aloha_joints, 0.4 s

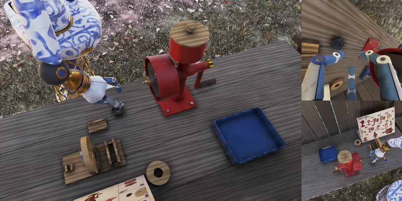R joints 14 39 -7 112 57 47 -126, 509 -17 109, 18 52 -84, 46 71 54, 45, tips 0 -31 147, 26 15 146, -26 15 146. Torso joints 582. Base. Camera 902 -194 734, -40 36 -84, 67 74 -1
[0.245, 0.676, -0.127, 1.954, 1.000, 0.813, -2.192, 0.31, 0.000, -0.031, 0.147, 0.026, 0.015, 0.146, -0.026, 0.015, 0.146, 0.582, 0.000, 0.000, 0.000]

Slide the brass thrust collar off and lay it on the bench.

[0.435, 0.742, -0.019, 1.926, 1.141, 1.022, -2.358, 0.32, 0.000, -0.031, 0.147, 0.027, 0.016, 0.146, -0.027, 0.015, 0.147, 0.582, 0.000, 0.000, 0.000]
